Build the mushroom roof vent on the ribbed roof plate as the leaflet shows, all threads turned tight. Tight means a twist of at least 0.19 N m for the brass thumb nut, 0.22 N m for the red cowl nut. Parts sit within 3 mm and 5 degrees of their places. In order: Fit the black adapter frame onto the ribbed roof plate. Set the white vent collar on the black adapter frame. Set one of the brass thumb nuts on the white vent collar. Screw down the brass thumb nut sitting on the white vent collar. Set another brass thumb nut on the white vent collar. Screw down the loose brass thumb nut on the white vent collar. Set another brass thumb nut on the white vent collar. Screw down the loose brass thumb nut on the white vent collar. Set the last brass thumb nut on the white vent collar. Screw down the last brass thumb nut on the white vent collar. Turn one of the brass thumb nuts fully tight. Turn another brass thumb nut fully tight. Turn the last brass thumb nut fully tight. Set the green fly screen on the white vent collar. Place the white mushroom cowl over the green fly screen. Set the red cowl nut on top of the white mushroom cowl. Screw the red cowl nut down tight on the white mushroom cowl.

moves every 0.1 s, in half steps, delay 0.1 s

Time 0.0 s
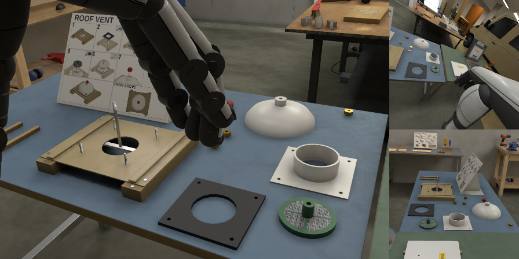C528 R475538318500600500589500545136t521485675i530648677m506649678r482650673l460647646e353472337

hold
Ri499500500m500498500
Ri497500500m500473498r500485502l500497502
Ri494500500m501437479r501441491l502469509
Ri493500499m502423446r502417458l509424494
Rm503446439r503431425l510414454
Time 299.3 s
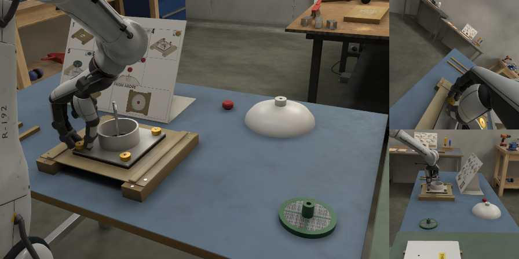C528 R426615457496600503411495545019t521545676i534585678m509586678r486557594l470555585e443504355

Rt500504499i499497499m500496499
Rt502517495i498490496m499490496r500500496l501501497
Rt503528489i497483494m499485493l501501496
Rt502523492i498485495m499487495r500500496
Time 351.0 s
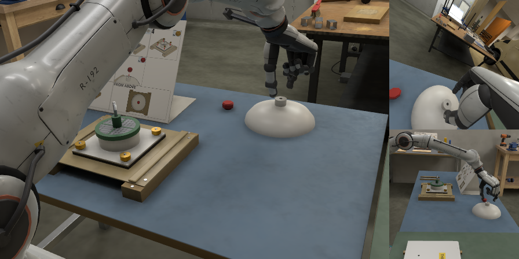C528 R555606504500600501575500566032t521530677i522605678m508561605r486558594l470555585e480522392

R499532498t500509498i500491498m500500497r500500497l500500497
R499516498t500499500i500499500m500501500r500499500l499500500
Rt500497501m500500501l500500501
hold
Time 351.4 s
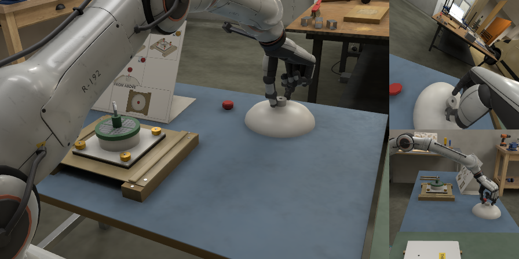C528 R555613504500600501575500566022t521536676i522598677m509562604r486557592l470555583e480524393

Rt500501500i500498500m500500501
Rt500505500i500495500
hold
Rt500505500i500495500
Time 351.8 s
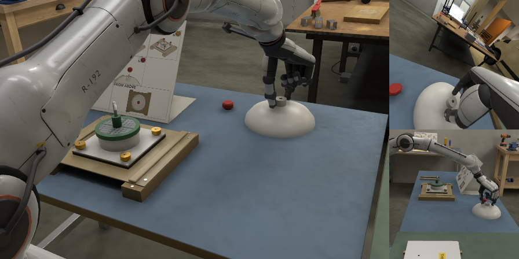C528 R555613504500600501575500566025t521534677i522599678m509561605r486557594l470555585e480524393

Rt500504500i500495500
Rt500504500i500495500
Rt500504500i500495500
Rt500504500i500494500
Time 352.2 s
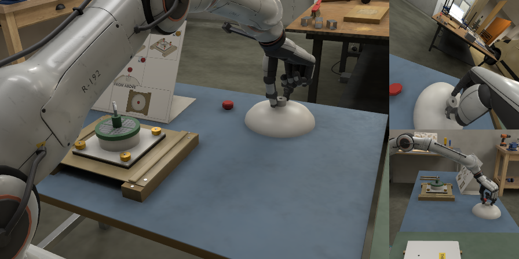C528 R555613504500600501575500566016t522540677i522593678m509561605r486557594l470555585e480524393

Rt500504500i500494500
Rt499500500i500498500
Rt500507498i500492497m500500498r500501499l500500498
Rt501515496i502485495m500499495r500500496l501500496
Rt502521494i503481494r500500496
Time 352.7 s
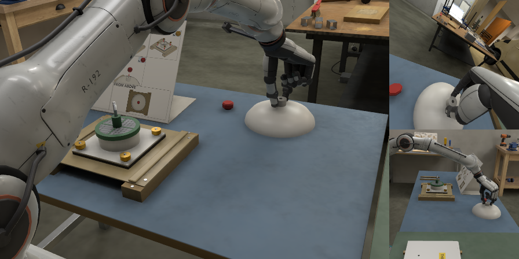C528 R555613504500600501575500566013t521542677i522589678m509562605r486557593l470555585e480524393

R501498498m500500495r500500496l501501496
Rt502520494i503481494m500500495r500500496l501501496
Rr500500496
R499498498m500500496r499501496l500501497
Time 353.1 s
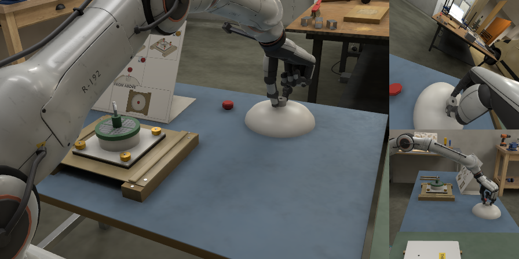C528 R555613504500600501575500566010t522543676i522588678m509561598r487557587l470556578e480524393

R497492497m500500496r499501496l500501497
R491466495
R481436493m500500496r500501496l500501497
R463414485
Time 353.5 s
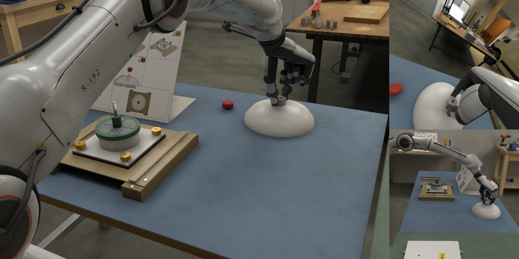C528 R554611504500600501575500566010t522543676i522588678m509561594r486557583l470558575e480522392

R446414478498500499500m500501497r500502498l500501498
R434418475
R430420474m500502498r499502499l500501499
R429420473
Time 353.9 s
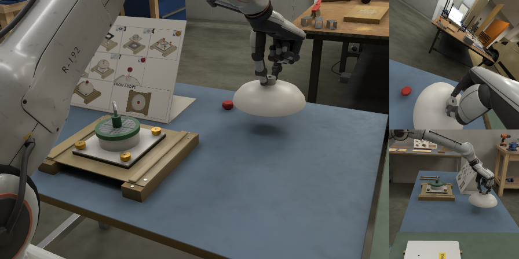C528 R544593500501600501575499566011t522543676i522588678m509562590r486559581l469559573e472507386

R430420474
R429422473
R427424471
R421432469
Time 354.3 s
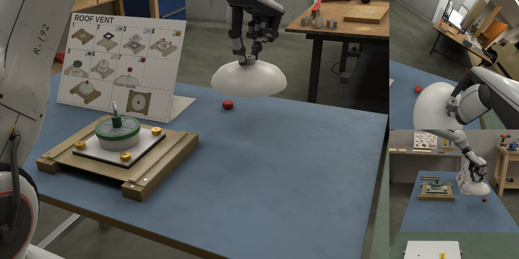C528 R529577494501600501575499566011t522543676i522588678m509564589r485560580l469560572e462494376

R416444468
R405462467
R402478466
R400492463
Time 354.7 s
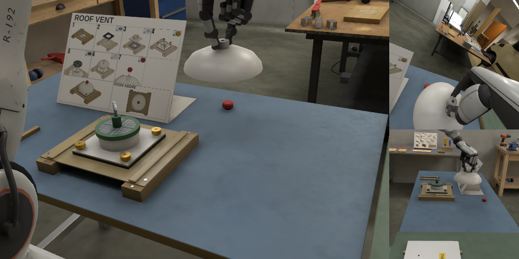C528 R511565488501600502575498566011t522543676i522588678m509564589r485560580l469560572e453484366

R401498461
R399502461
R398506463
R398512463
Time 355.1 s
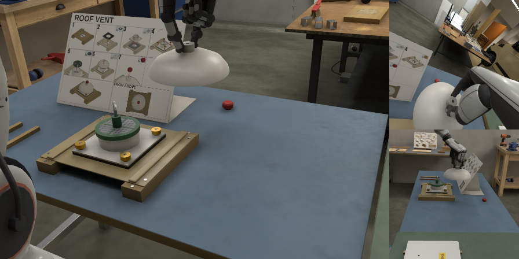C528 R489565480501600501575498566011t522543676i522588678m509564589r485560580l469560572e444478355

R400514463
R401516461
R403520462
R404526464
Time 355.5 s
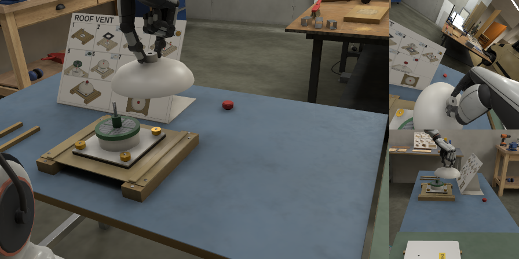C528 R468568472501600501575499566011t522543676i522588678m509564589r485560580l469560572e439475346

R410536466
R434552475
R459566484
R483560493
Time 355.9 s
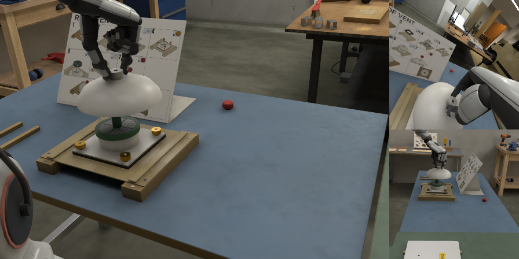C528 R450576465501600501575499566011t522543676i522588678m509564589r485560580l469560572e436474343

R497542495
R501518496
hold
hold
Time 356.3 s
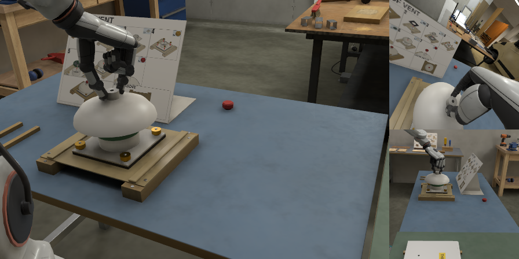C528 R447586464500600500575500566011t522543676i522588678m509564589r485560580l469560572e435475347

hold
R501498498501500498500
hold
R501502498502500499500
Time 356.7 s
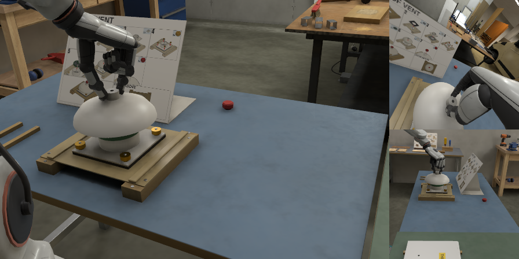C528 R447586464500600500575499566011t522543676i522588678m509564589r485560580l469560572e435475347

R503502497
R503504497
R502506499
R501508498
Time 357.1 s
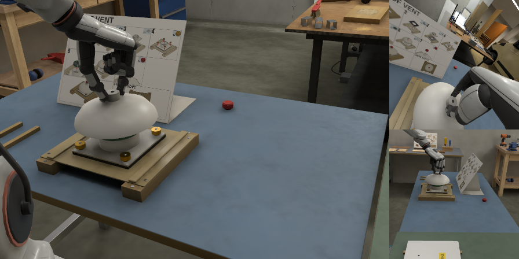C528 R448587464501600502575498566011t522543676i522588678m509564589r485560580l469560572e435475347

R501508496
R501508496
R501508498
R501508498
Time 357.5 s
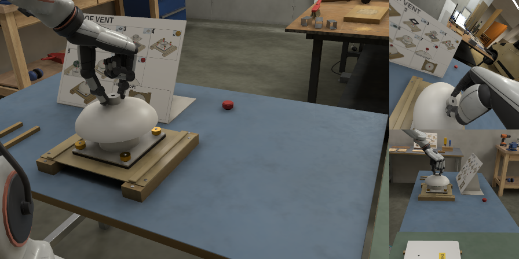C528 R448589464501600501575498566011t522543676i522588678m509564589r485560580l469560572e435475348

R501508498
R501508496
R501508496
R501508498
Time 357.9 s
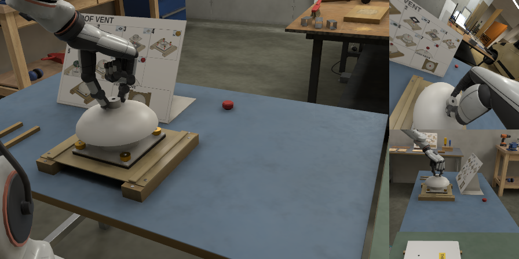C528 R448592464501600501575498566011t522543676i522588678m509564589r485560580l469560572e435476349

R501508498
R501508498
R501508498
R501508498
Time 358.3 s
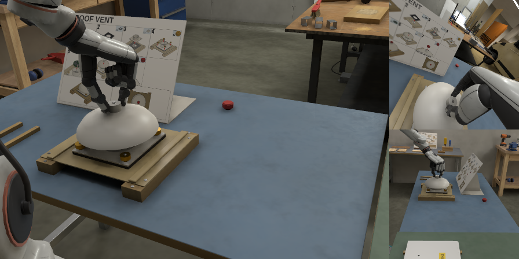C528 R447594464501600501575498566011t522543676i522588678m509564589r485560580l469560572e434476350

R501508496
R501506496t501510497i501490497
Rt499500500i500499500
Rt500499500i500501500
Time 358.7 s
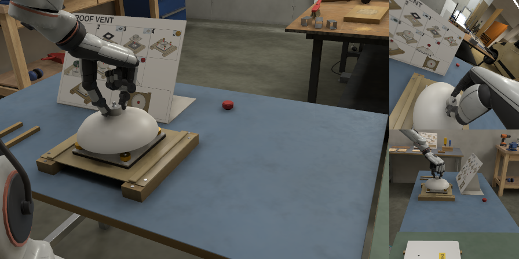C528 R447596464501600501575498566012t522543676i522588678m509564589r485560580l469560572e434476351

Rt500499500i500502500
Rt500499500i500502500
Rt500498500i500502500
Rt501496500i500504500m500499506r500499502l501497503
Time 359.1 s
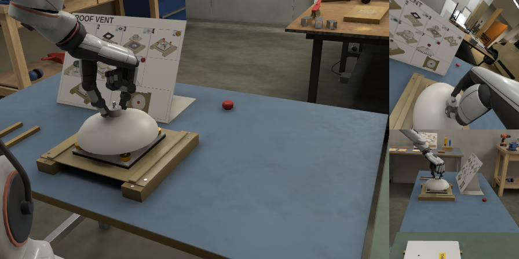C528 R447596464501600501575498566015t521541677i522591678m509564589r485560580l469560572e434476351

Rt500497500r500498509l500498504
Ri499503500m500499511l501497508
Rm499500506r500499504l501500505
Rm499501506r500500503l501500503
